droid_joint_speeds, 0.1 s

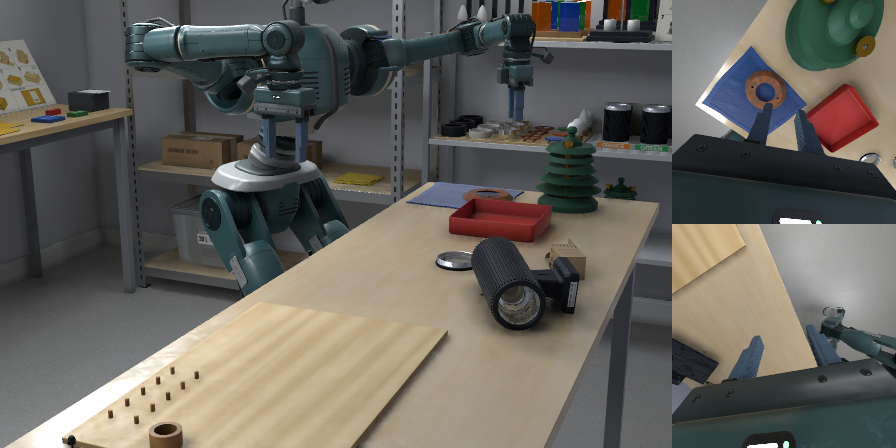R joints 131 67 -124 94 -75 94 103, 443 -409 988, 0 0 -100, -99 -17 0, 61. L joints 114 71 -102 107 100 -98 -91, 417 358 973, 2 1 -100, 80 -60 1, 32. Torso joints 314. Base. Camera 1691 -1503 1311, -69 67 -27, 70 71 -1

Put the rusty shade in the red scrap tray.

[-0.01, -0.01, 0.00, -0.01, 0.00, -0.01, -0.01, 0.45, -0.23, 0.43, -0.05, 0.72, -0.21, 0.22, 2.18, 0.71, 0.000, 0.000, 0.000, 0.00]
